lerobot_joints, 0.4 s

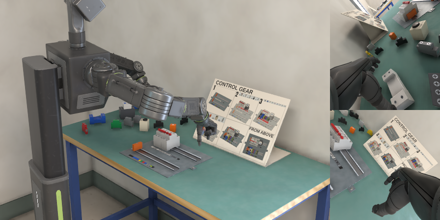R joints 96 89 -117 121 -110 35 -166, 431 -331 151, 0 0 -100, 90 44 0, 37, tips 13 5 104, 13 73 105, 5 36 62, -8 34 55, -17 33 50. L joints 70 50 -97 49 137 -56 -88, 570 371 57, 0 -1 -100, -44 90 0, 81, tips 11 29 91, 18 -109 91, 3 -104 94, -13 -101 93, -27 -92 83. Torso joints 828. Base. Camera -639 -1828 973, 48 80 -35, 86 -51 -1
{"right_j1.pos": 95.6, "right_j2.pos": 88.7, "right_j3.pos": -117.0, "right_j4.pos": 121.4, "right_j5.pos": -110.3, "right_j6.pos": 35.4, "right_j7.pos": -166.1, "right_grip.pos": 45, "right_thumb_x.pos": 12.8, "right_thumb_y.pos": 5.4, "right_thumb_z.pos": 104.5, "right_index_x.pos": 13.0, "right_index_y.pos": 72.6, "right_index_z.pos": 105.4, "right_middle_x.pos": 5.2, "right_middle_y.pos": 36.5, "right_middle_z.pos": 62.4, "right_ring_x.pos": -8.0, "right_ring_y.pos": 34.1, "right_ring_z.pos": 55.3, "right_little_x.pos": -17.5, "right_little_y.pos": 32.7, "right_little_z.pos": 49.9, "left_j1.pos": 69.8, "left_j2.pos": 50.4, "left_j3.pos": -96.8, "left_j4.pos": 49.0, "left_j5.pos": 137.2, "left_j6.pos": -55.8, "left_j7.pos": -87.5, "left_grip.pos": 100, "left_thumb_x.pos": 11.4, "left_thumb_y.pos": 29.2, "left_thumb_z.pos": 91.2, "left_index_x.pos": 17.5, "left_index_y.pos": -109.5, "left_index_z.pos": 90.5, "left_middle_x.pos": 3.2, "left_middle_y.pos": -104.3, "left_middle_z.pos": 94.0, "left_ring_x.pos": -12.6, "left_ring_y.pos": -101.4, "left_ring_z.pos": 93.5, "left_little_x.pos": -27.2, "left_little_y.pos": -92.1, "left_little_z.pos": 82.6, "t1.pos": 827.8, "forward.pos": 0.0, "left.pos": 0.0, "turn_left.pos": 0.0}

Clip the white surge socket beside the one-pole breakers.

{"right_j1.pos": 95.6, "right_j2.pos": 88.7, "right_j3.pos": -117.0, "right_j4.pos": 121.4, "right_j5.pos": -110.3, "right_j6.pos": 35.4, "right_j7.pos": -166.1, "right_grip.pos": 46, "right_thumb_x.pos": 12.8, "right_thumb_y.pos": 5.7, "right_thumb_z.pos": 104.5, "right_index_x.pos": 13.0, "right_index_y.pos": 72.3, "right_index_z.pos": 105.4, "right_middle_x.pos": 5.2, "right_middle_y.pos": 36.5, "right_middle_z.pos": 62.5, "right_ring_x.pos": -8.1, "right_ring_y.pos": 34.1, "right_ring_z.pos": 55.0, "right_little_x.pos": -18.1, "right_little_y.pos": 32.7, "right_little_z.pos": 49.1, "left_j1.pos": 69.3, "left_j2.pos": 49.9, "left_j3.pos": -97.0, "left_j4.pos": 48.4, "left_j5.pos": 137.5, "left_j6.pos": -55.3, "left_j7.pos": -88.1, "left_grip.pos": 100, "left_thumb_x.pos": 12.7, "left_thumb_y.pos": 23.0, "left_thumb_z.pos": 96.4, "left_index_x.pos": 17.9, "left_index_y.pos": -100.7, "left_index_z.pos": 96.7, "left_middle_x.pos": 3.2, "left_middle_y.pos": -100.6, "left_middle_z.pos": 98.9, "left_ring_x.pos": -10.8, "left_ring_y.pos": -100.3, "left_ring_z.pos": 96.3, "left_little_x.pos": -23.6, "left_little_y.pos": -96.1, "left_little_z.pos": 79.8, "t1.pos": 827.6, "forward.pos": 0.1, "left.pos": 0.0, "turn_left.pos": 0.0}
